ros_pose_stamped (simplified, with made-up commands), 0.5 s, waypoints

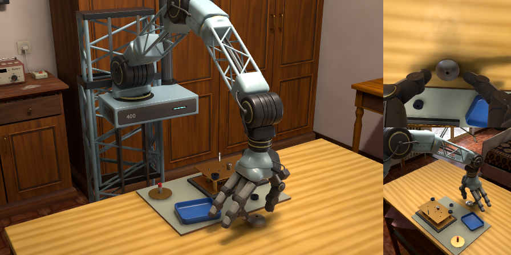R 884 29 45, 0 0 -100, 6 -100 0, 57, tips 0 -41 176, 30 122 159, 0 40 178, -30 122 159. Camera 1799 -636 699, -83 43 -35, 46 89 -1
pose: {position: {x: 0.8835, y: 0.0286, z: 0.0452}, orientation: {x: -1.000, y: -0.030, z: -0.001, w: 0.002}}
gripper: {position: 0.0573}
thumb: {thumb_x: 0.0000, thumb_y: -0.0408, thumb_z: 0.1756}
index: {index_x: 0.0303, index_y: 0.1220, index_z: 0.1590}
middle: {middle_x: 0.0000, middle_y: 0.0397, middle_z: 0.1783}
ring: {ring_x: -0.0303, ring_y: 0.1220, ring_z: 0.1589}

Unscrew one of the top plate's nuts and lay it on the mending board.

pose: {position: {x: 0.8591, y: 0.0256, z: 0.0989}, orientation: {x: -1.000, y: 0.007, z: -0.001, w: 0.001}}
gripper: {position: 0.0452}
thumb: {thumb_x: 0.0000, thumb_y: -0.0342, thumb_z: 0.1757}
index: {index_x: 0.0303, index_y: 0.1240, index_z: 0.1575}
middle: {middle_x: 0.0000, middle_y: 0.0307, middle_z: 0.1768}
ring: {ring_x: -0.0303, ring_y: 0.1243, ring_z: 0.1571}
